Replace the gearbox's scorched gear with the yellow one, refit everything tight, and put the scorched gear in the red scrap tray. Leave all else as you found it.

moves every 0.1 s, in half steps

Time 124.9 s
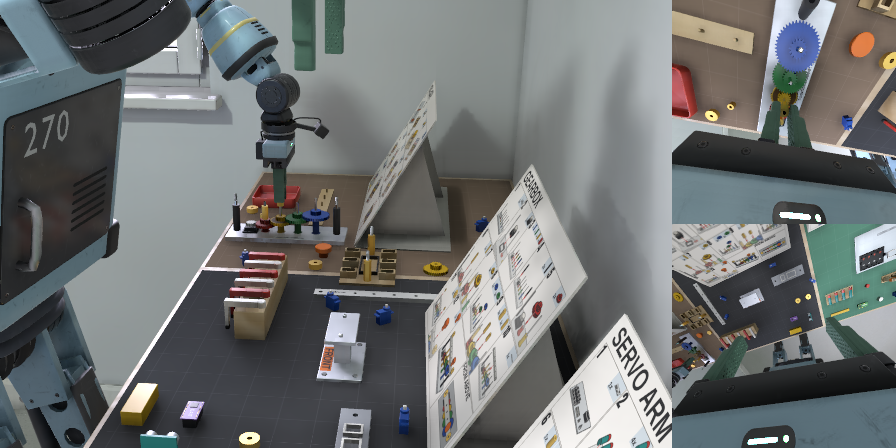C520 R498529462500600500477500403110e460508404 L474625630500600500490500401012e423513639

L500454500
L500464500e480486498
L500476500
hold
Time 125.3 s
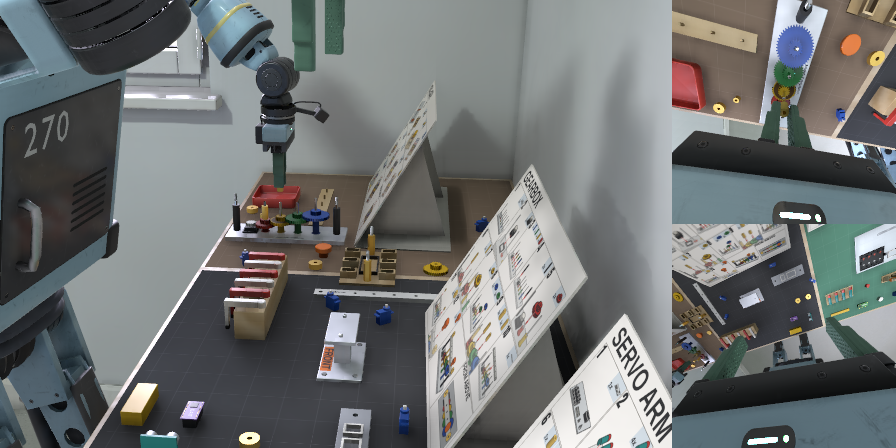C520 R498529462500600500477500403110e460508404 L474618630500600500490500401012e419509638

hold
L500500500
hold
L500500497
L502500487
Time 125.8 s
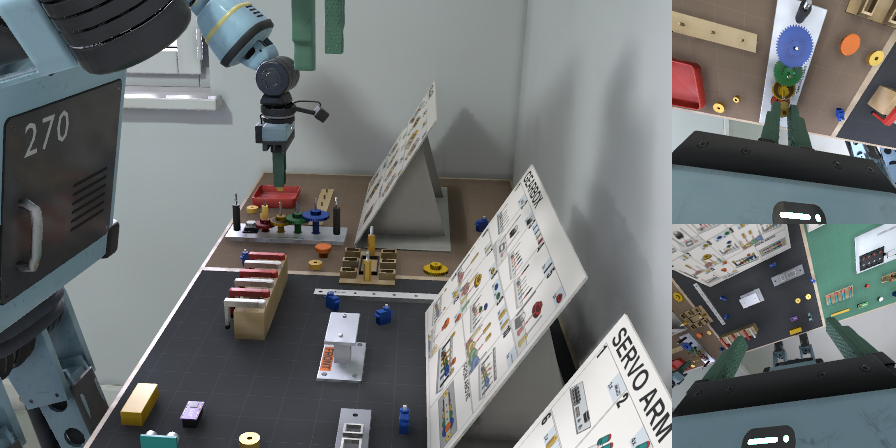C520 R498529462500600500477500403110e460508404 L474618630500600500490500401012e419509638

L504500471
L505500445
L509502420
L510508404
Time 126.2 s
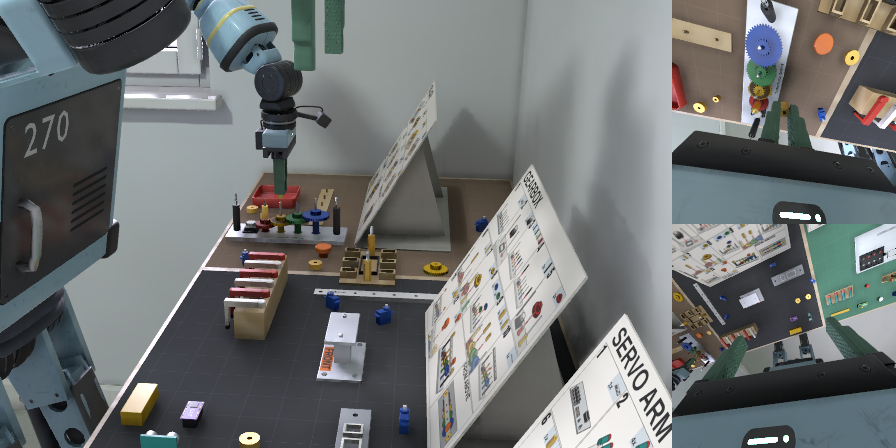C520 R498529462500600500477500403110e460508404 L475618616500600500490500401012e422511639

L509518398
L509540405
L509560415
L507574429
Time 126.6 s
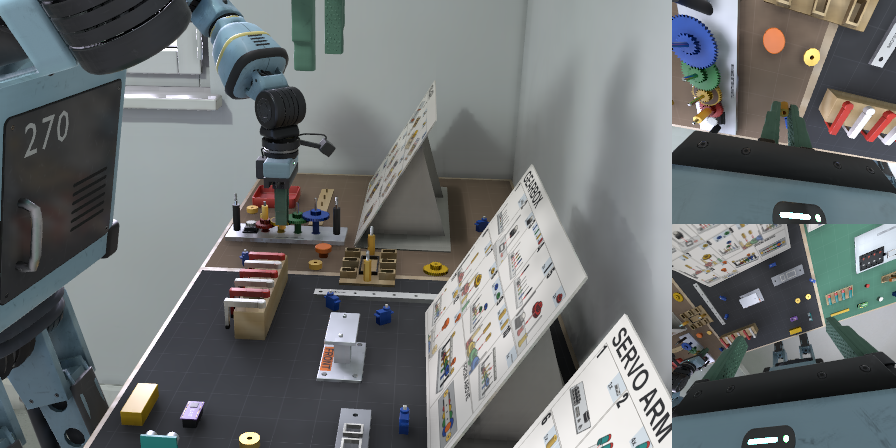C520 R498529462500600500477500403110e460508404 L477626598500600500490500401012e432523639

L505578445
L502568467500502500500
L501554488
L498536499
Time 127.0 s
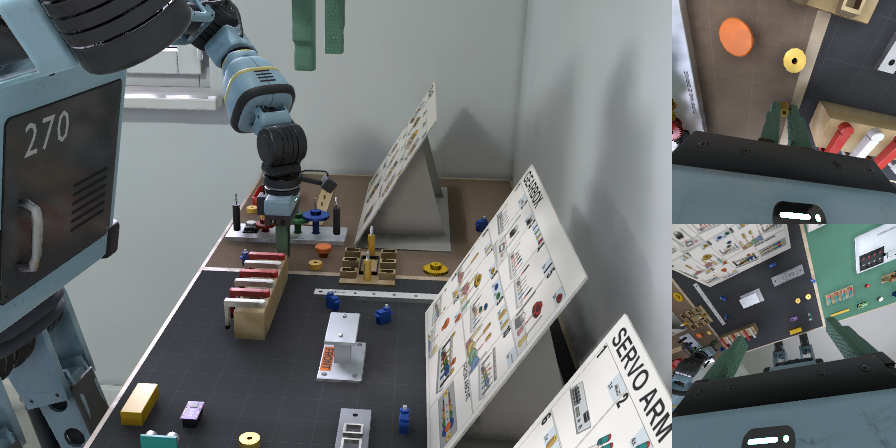C520 R498529462500600500477500403110e460508404 L477642590500600499489499401012e440537637

L500522500
L500510500
hold
hold
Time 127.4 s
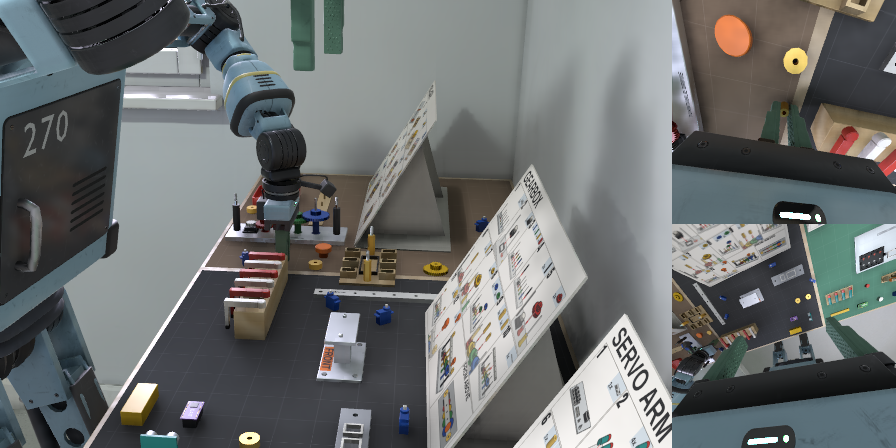C520 R498529462500600500477500403110e460508404 L477643590500600500489500401012e441538636

hold
L500504500
L500502500500500500515
L500500500500500500513
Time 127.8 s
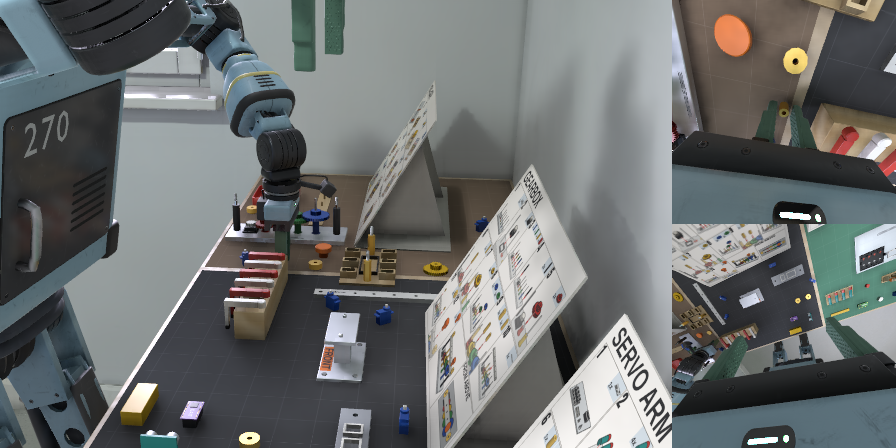C520 R498529462500600500477500403110e460508404 L477644590500600500489500401026e441538636

hold
hold
L500498500
L500488500
L502476501
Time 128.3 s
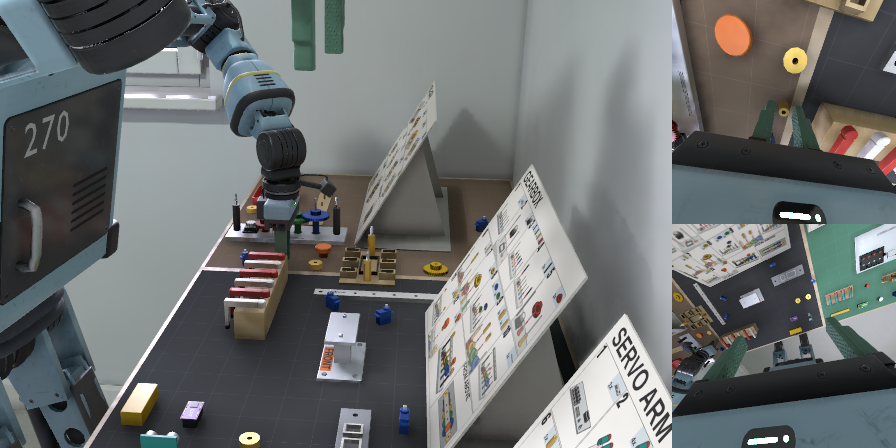C520 R498529462500600500477500403110e460508404 L477642590500600500489500401025e441538636

L503456507
L507440515500498500506
L514434535
L519438556
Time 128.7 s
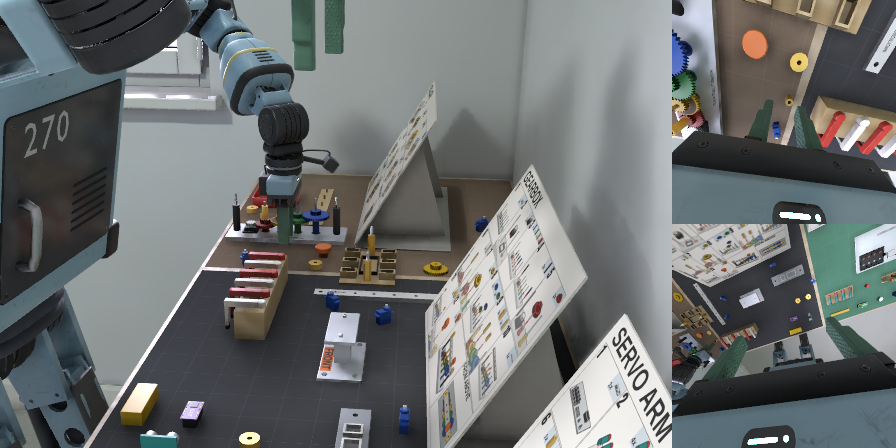C520 R498529462500600500477500403110e460508404 L479631594500600500490500401031e436529638

L526448573
L530460581e470468503
L532474585e476482502
L533484588
